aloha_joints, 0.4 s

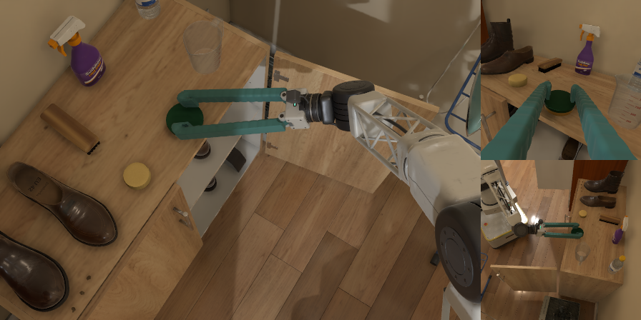R joints -1 32 106 91 61 46, 982 379 870, 32 88 -36, 94 -34 0, 56. Torso joints 169. Camera 419 358 2045, 33 -7 -94, -22 -98 -1
[-0.024, 0.554, 1.853, 1.584, 1.056, 0.802, 0.29, 0.169]

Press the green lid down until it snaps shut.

[-0.025, 0.548, 1.848, 1.576, 1.054, 0.816, 0.50, 0.170]
